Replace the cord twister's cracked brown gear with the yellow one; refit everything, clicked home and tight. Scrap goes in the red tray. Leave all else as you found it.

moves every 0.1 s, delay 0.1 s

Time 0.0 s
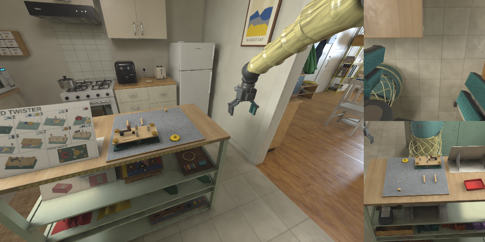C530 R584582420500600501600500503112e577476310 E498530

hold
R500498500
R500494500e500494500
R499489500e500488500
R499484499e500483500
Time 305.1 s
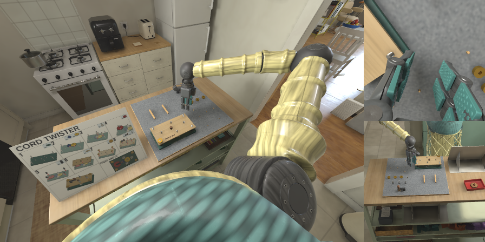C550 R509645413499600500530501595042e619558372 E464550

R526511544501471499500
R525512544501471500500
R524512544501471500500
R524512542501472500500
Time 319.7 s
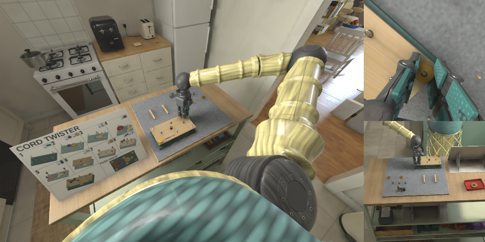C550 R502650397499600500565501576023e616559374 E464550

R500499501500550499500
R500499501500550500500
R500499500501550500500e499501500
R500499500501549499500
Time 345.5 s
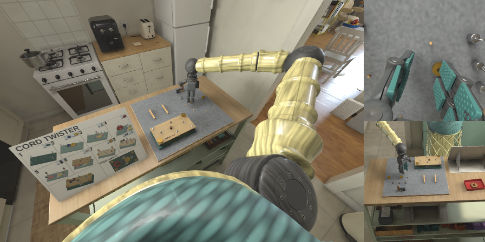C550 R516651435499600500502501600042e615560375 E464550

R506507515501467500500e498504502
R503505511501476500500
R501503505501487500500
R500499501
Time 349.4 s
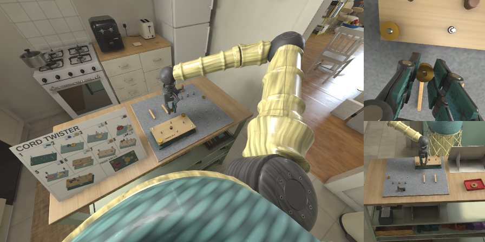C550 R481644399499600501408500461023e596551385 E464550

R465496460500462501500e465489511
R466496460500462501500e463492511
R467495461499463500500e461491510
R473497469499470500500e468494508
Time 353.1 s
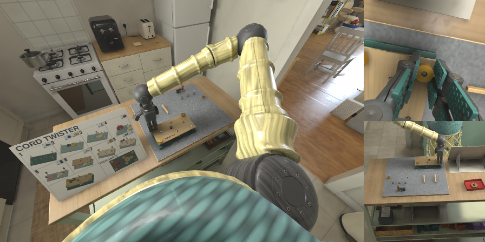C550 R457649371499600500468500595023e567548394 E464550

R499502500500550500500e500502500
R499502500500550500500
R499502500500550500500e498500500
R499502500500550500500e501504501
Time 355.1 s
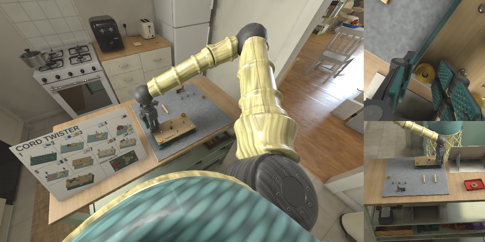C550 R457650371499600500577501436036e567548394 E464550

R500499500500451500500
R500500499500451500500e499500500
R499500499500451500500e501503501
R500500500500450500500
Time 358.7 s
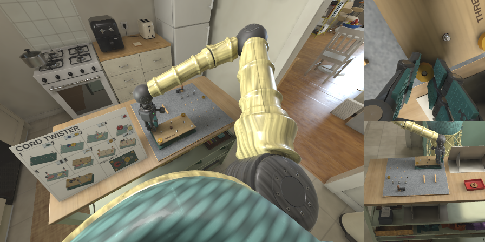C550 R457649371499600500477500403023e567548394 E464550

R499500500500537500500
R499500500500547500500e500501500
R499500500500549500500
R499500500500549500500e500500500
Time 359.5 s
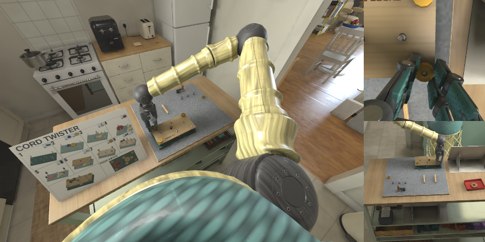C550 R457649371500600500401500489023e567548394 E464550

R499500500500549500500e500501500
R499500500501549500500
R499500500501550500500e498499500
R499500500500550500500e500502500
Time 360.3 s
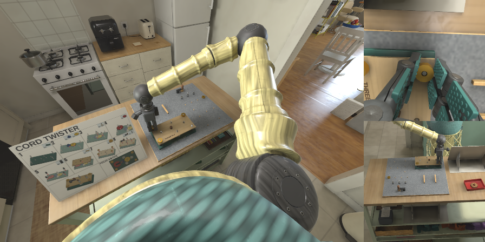C550 R457649371499600500483500599023e567548394 E464550

R499500500500549500500
R499500500500549500500e500500500
R499500500500550500500e499502500
R499500500500550500500e499500500
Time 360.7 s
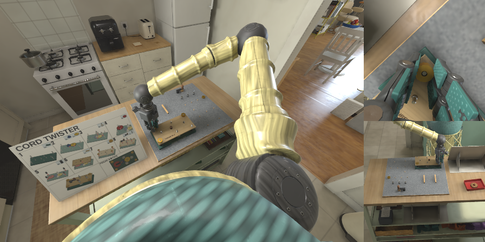C550 R457649371499600500556501583023e567548394 E464550

R499500500500549500500e499500500
R499500500500549500500e499501500
R499500500500550500500e499501500
R499500500500550500500
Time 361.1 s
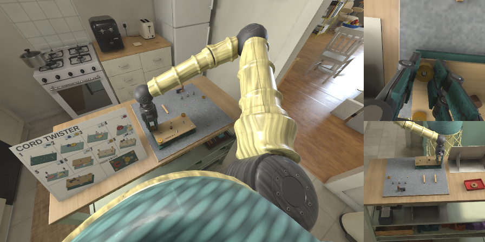C550 R457650371499600500597501522023e567548394 E464550

R499500500500550500500e499500500
R499500500500550499500
R499500500500543500500e499501500
R499500500500524500500
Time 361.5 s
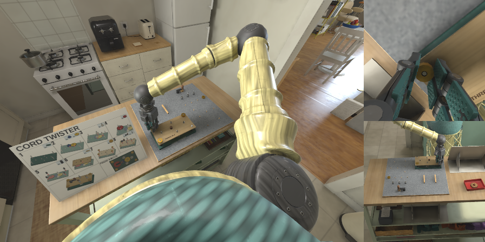C550 R457650371499600500586501448023e567547394 E464550

R499500500500507500513
hold
hold
hold
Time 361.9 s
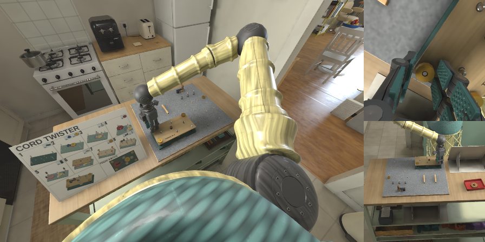C550 R456650371499600500573501431036e567548394 E464550

R500499499500494500500
R500499499500475500500e500501500
R500500500500458500500
R500500500500451500500e500501500
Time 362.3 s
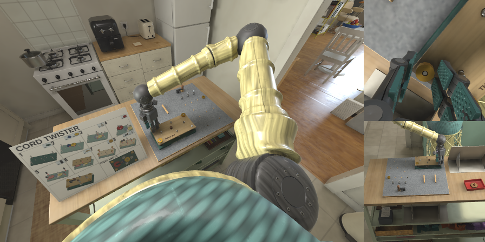C550 R456649371499600500583501445036e567548394 E464550

R500500499500450500500
R500500499500450500500e500502500
R500499500500451500500
R500500500500451500500e500501500
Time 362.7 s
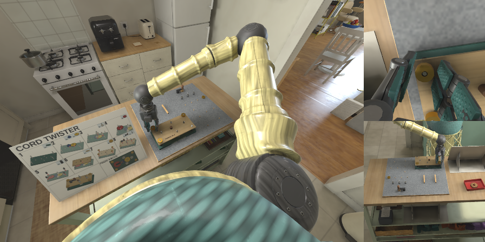C550 R457650371499600500599501517036e567548394 E464550

R499500500500451500500e501503501
R499500499500451500500
R500500499500450500500e500500500
R500499500500450500500
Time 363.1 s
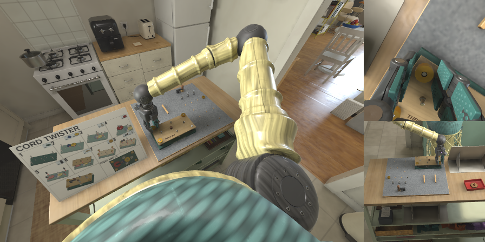C550 R456650371499600500560501580036e567548394 E464550

R500500500500451500500e500501500
R500500500500451500500
R500500499500451500500e499500500
R499499499500450500500e502502501
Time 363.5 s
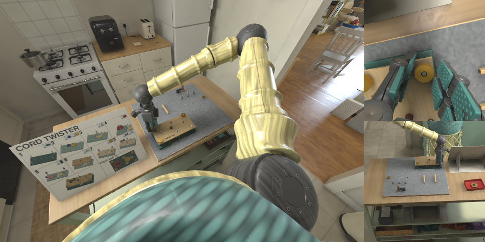C550 R457650371499600500489500599036e567548394 E464550

R500500499500450500500
R500500500500450500500e501500500
R499499500500451500500
R499500500500451500500e502501501
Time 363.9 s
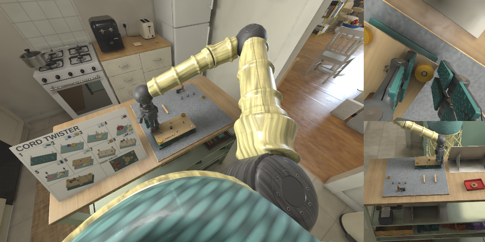C550 R457650371500600500423500564036e567548394 E464550

R500500500500451500500
R500500499500451500500e501501500
R500499499500450500500
R500500499500450500500e501501500
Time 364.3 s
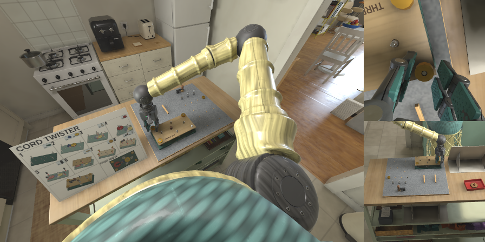C550 R457650371500600500400500494036e567549394 E464550

R499499500500451500500
R500500500499451500500e500501500
R500500500499450500500e501502500
R500500499500451500500e500501500
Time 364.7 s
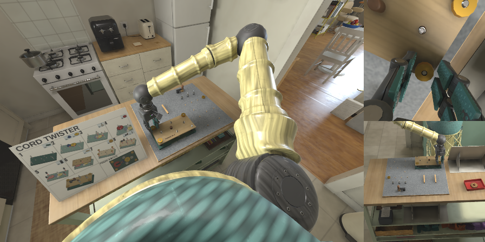C550 R457649371500600500432500427036e567548394 E464550

R499499500500464500500
R499499500500484500500
R500500499
hold
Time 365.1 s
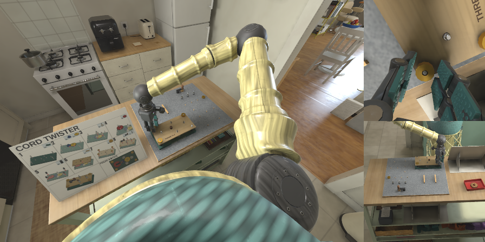C550 R457649371500600500477500403036e567548394 E464550

R500500500500500500500
hold
R499500500500500500464
hold
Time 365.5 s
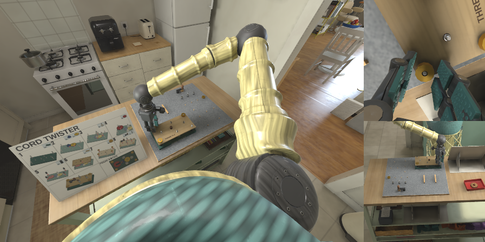C550 R457649371500600500477500403036e567548394 E464550

R500500499
hold
R500500499500505500500
R500500499500523500500e503503501
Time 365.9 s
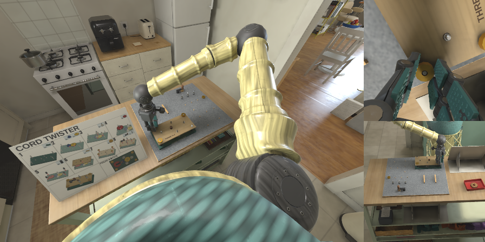C550 R457650371499600500477500403025e567548394 E464550

R500500499500541500500
R500500499500548500500e501500500
R500500499501550500500e501501500
R500500499501550500500
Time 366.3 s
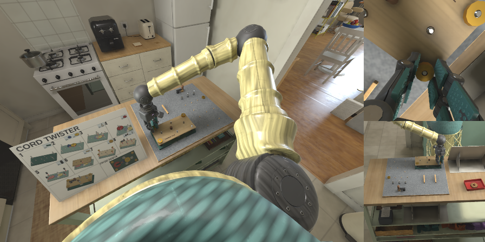C550 R457650371499600500432499427025e567549394 E464550

R500500499500549500500e500501500
R500500499500549500500
R499500499500550500500e499500500
R499500499500550499500
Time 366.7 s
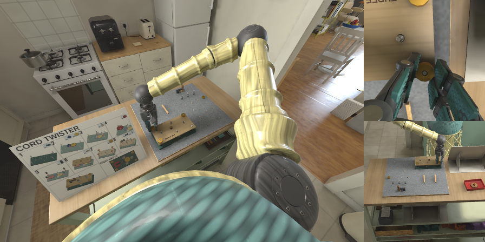C550 R457650371499600500400499494025e567549394 E464550

R499500499500550500500e498500500
R499500499500549500500e499502500
R499500499500549500500e501503501
R499500499500550500500
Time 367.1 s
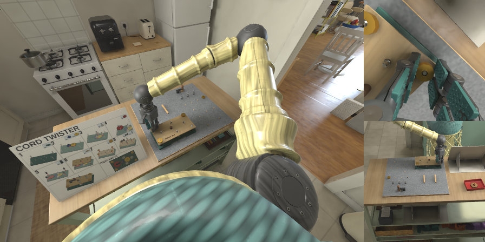C550 R457650371499600500424499565025e567548394 E464550

R498500499500550500500e498498500
R498500499500549500500e500501500
R498500500500549500500
R498500500500550500500e501500501
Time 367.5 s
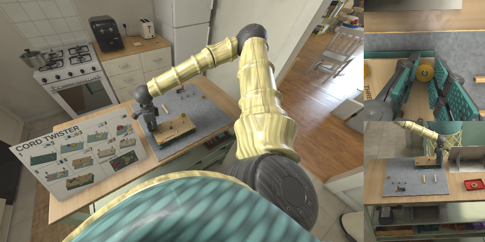C550 R457650371500600500489500599025e567548394 E464550

R498500500500550500500
R498500500500549500500e500500500
R498500500500549500500e501502500
R499500500500550500500
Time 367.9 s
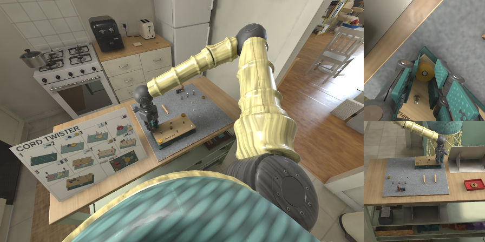C550 R457650371500600500560500580025e566548394 E464550

R499500501501550500500e500499500
R499500501501550500500
R499500501501550500500e502501501
R499500501501550500500
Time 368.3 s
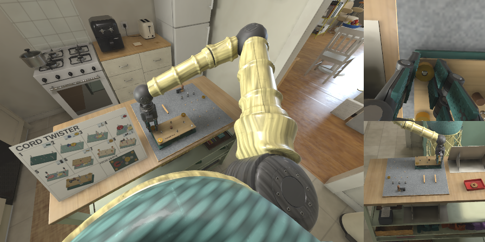C550 R457650371499600500599501516025e567547394 E464550

R499500501500549500500e500501500
R499500501500549500500
R500500501500539500500e501502500
R500500500500518500500
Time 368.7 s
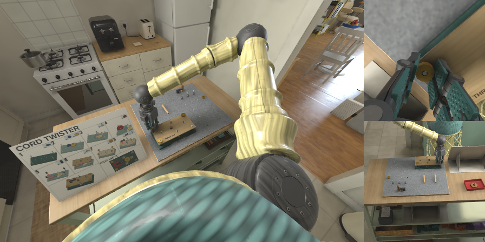C550 R457650371499600500583501444025e567548394 E464550

R500500500500504500511
hold
hold
hold
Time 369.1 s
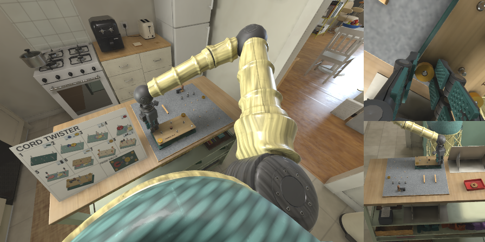C550 R457650371499600500573501431036e567549394 E464550

R500499500500489500500
R500499500500469500500e500500500
R499499500501455500500
R499500499500451500500e499500500
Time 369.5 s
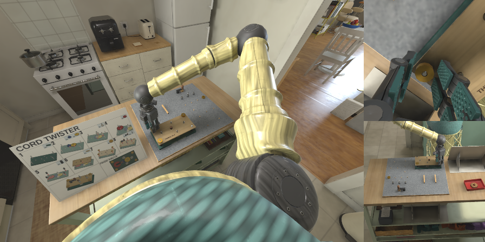C550 R457650371499600500586501449036e567549394 E464550

R500500499500450500500
R500500500500450500500e501502500
R500499500500450500500
R500500499500451500500e499500500
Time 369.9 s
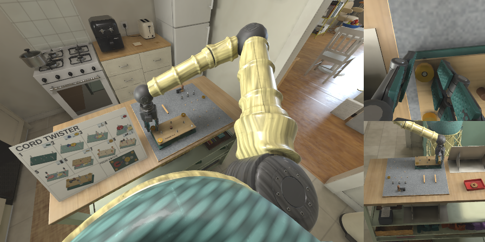C550 R457650371499600500597501522036e567548394 E464550

R499500499500451500500e501503501
R500500500500451500500
R500500500500450500500e500500500
R499500499500451500500
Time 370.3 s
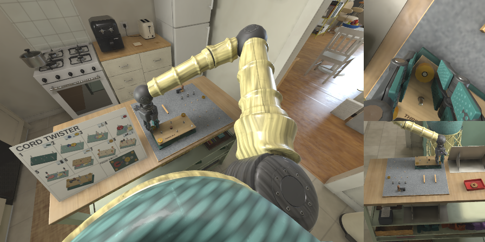C550 R457650371499600500556501583036e567548394 E464550

R500500499500450500500e500501500
R500499500500450500500
R500500500500451500500e499500500
R499499500500451500500e502502501
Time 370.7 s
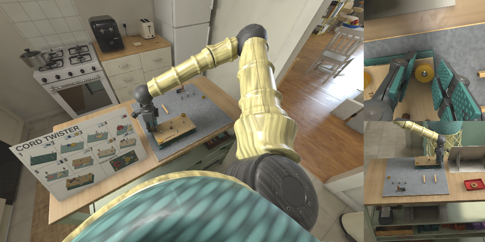C550 R457650371499600500483500599036e567548394 E464550

R500500499500450500500
R500500500500450500500e501500500
R499500500500451500500
R499500499500451500500e502501501
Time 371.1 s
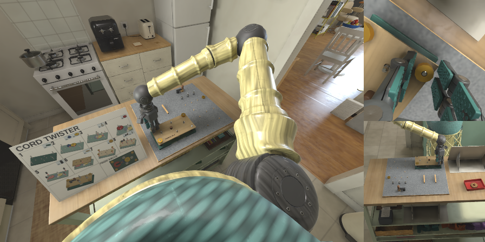C550 R457650371500600500420500560036e567549394 E464550

R500499499500450501500
R500500499500450500500e501500500
R500500500500450500500
R500500500500451500500e501501500
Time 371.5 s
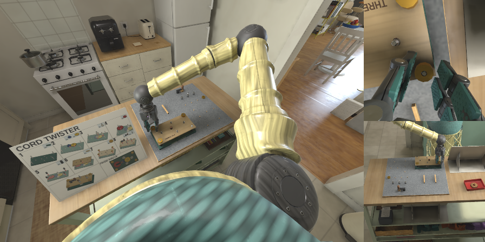C550 R457650371499600500401499488036e567549394 E464550

R499499500500451500500
R500500499500450500500e500502500
R500500499500451500500
R500500500500453500500e501502500
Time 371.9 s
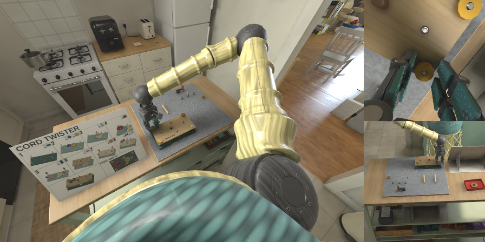C550 R457650371499600500436500423036e567549394 E464550

R499499500500469500500
hold
hold
hold
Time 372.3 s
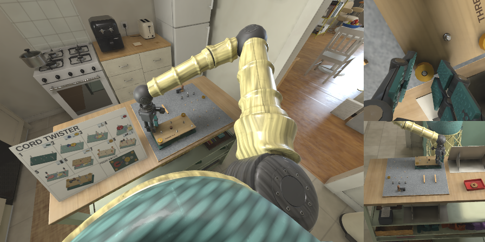C550 R457650371499600500477500403036e567549394 E464550

R500499500500500500464
hold
hold
hold
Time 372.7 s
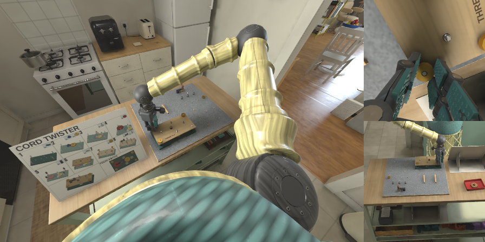C550 R457650371499600500477500403023e567549394 E464550

R499500500500510500500
R500500500500529500500e500501500
R500500500500544500500
R500500500500549500500e500500500
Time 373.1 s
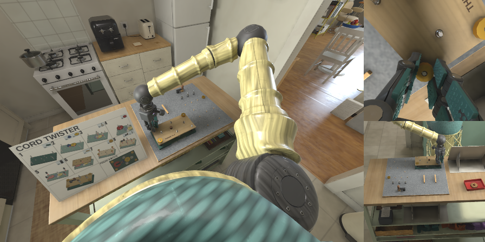C550 R457650371499600500450499414023e567549394 E464550

R500500500500549500500e500502500
R499500500500550500500
R499500500500550500500e499500500
R499500500500550500500
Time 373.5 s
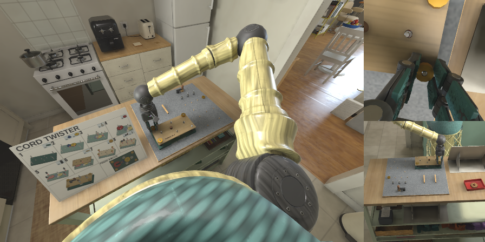C550 R457650371499600500404499472023e567548394 E464550

R500500500500549500500e501502500
R500500500500550500500
R500500500500550500500e500502500
R499500500500550499500
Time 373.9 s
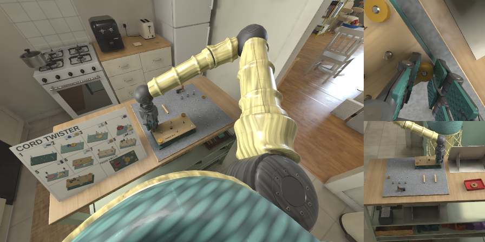C550 R457650371499600500411499546023e567549394 E464550

R499500500500550499500e500500501
R499500500500549500500
R499500500500549500500e500500500
R499500500500550500500
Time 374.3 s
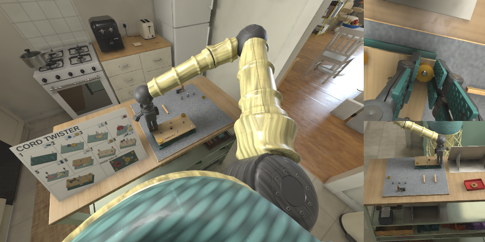C550 R457650371499600500466500594023e567549394 E464550

R499500500500550500500e500500500
R499500500500550500500
R499500500500550500500e500501500
R499500500500549500500
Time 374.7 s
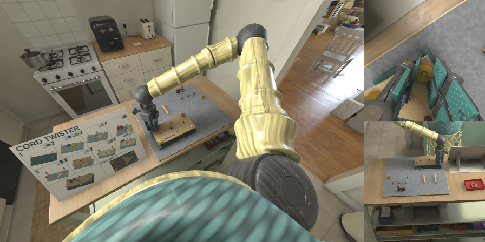C550 R457650371499600500541500591023e567548394 E464550

R499500500500549500500e499500500
R499500500500550500500e499502500
R499500500500550500500
R499500500500549500500e499500500
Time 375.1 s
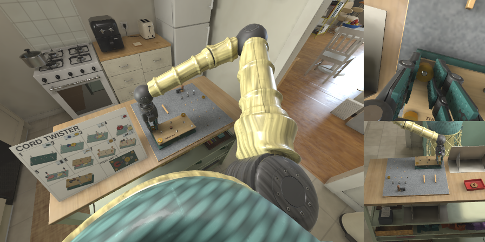C550 R457650371499600500593501538023e567548394 E464550

R499500500500549500500e501503501
R499500500500550500500
R499500500500550500500e499499500
R499500500500548500500
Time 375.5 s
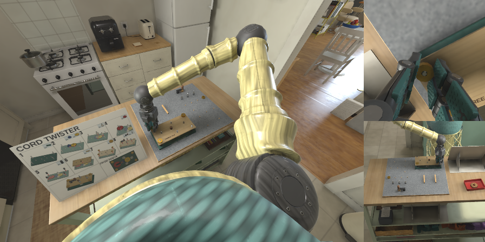C550 R457650371499600500593501464023e567548394 E464550

R499500500500532500500e500501500
R500500500500513500513
hold
hold
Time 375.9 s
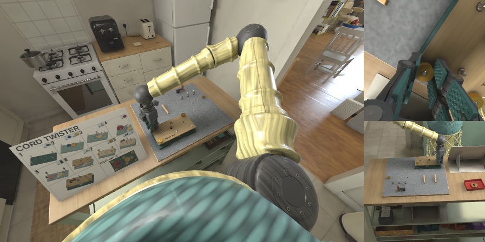C550 R457650371499600500572501431023e567548394 E464550

hold
hold
hold
R499500499500498500500
